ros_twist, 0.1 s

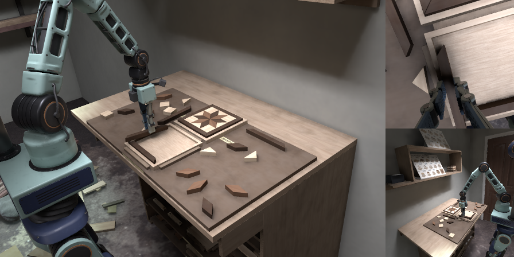R 417 135 69, 0 0 -100, -2 -100 0, 18. Base. Camera -132 -950 736, 49 71 -50, 78 -61 -10

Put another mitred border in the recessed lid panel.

twist: {linear: {x: -0.003, y: -0.002, z: 0.038}, angular: {x: 0.00, y: 0.00, z: 0.00}}
gripper: {position: 0.011}
cmd_vel: {linear: {x: 0.000, y: 0.000}, angular: {z: 0.00}}
